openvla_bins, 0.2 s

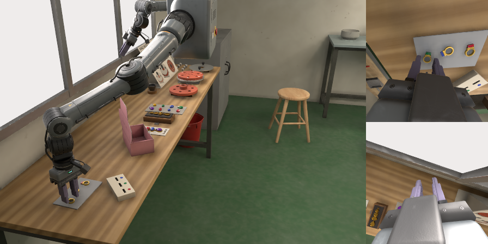R -349 -401 2004, -55 76 35, -21 -54 82, 28. L -392 256 1206, 1 91 42, 57 -35 74, 32. Base. Camera 767, -1 -91 -42

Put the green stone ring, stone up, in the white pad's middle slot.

128 128 128 128 128 128 75 128 128 128 128 128 128 87 128 128 128
